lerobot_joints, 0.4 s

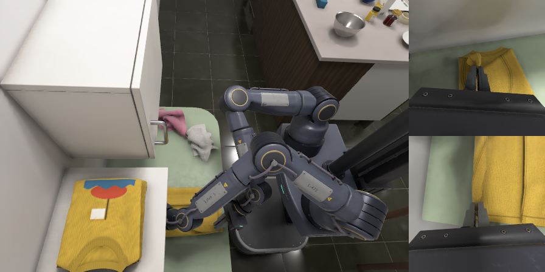R joints -7 85 49 101 -127 64 118, 439 179 849, 52 31 -80, 14 -95 -27, 5. L joints -31 78 -57 81 -40 -30 59, 730 158 887, 81 -11 -58, -21 -97 -11, 3. Torso joints 550. Base. Camera 574 325 1735, -10 -51 -85, -100 4 9
{"right_j1.pos": -7.3, "right_j2.pos": 85.2, "right_j3.pos": 49.4, "right_j4.pos": 101.1, "right_j5.pos": -127.0, "right_j6.pos": 63.5, "right_j7.pos": 117.6, "right_grip.pos": 4, "left_j1.pos": -30.8, "left_j2.pos": 78.2, "left_j3.pos": -57.3, "left_j4.pos": 81.1, "left_j5.pos": -39.9, "left_j6.pos": -30.3, "left_j7.pos": 59.3, "left_grip.pos": 3, "t1.pos": 549.5, "forward.pos": 0.0, "left.pos": 0.0, "turn_left.pos": 0.0}

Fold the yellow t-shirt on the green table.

{"right_j1.pos": -3.2, "right_j2.pos": 85.6, "right_j3.pos": 49.4, "right_j4.pos": 104.1, "right_j5.pos": -131.5, "right_j6.pos": 61.4, "right_j7.pos": 121.7, "right_grip.pos": 6, "left_j1.pos": -30.7, "left_j2.pos": 79.1, "left_j3.pos": -54.0, "left_j4.pos": 77.8, "left_j5.pos": -46.8, "left_j6.pos": -29.3, "left_j7.pos": 59.4, "left_grip.pos": 0, "t1.pos": 549.7, "forward.pos": 0.0, "left.pos": 0.0, "turn_left.pos": 0.0}
